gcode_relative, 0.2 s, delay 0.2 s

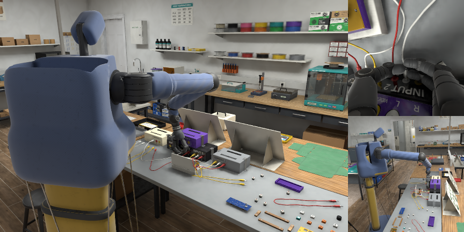R 743 -320 29, -13 -22 -97, 59 77 -25, 0, tips 0 -13 157, 15 4 159, -15 14 160. Base. Camera -1071 -642 890, 93 19 -30, 20 -98 -1

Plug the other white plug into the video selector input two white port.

G91 G1 X3.2 Y-2.1 Z0.6
M100 (thumb) 0.0 1.0 -0.4
M100 (middle) 0.0 -1.0 -0.5
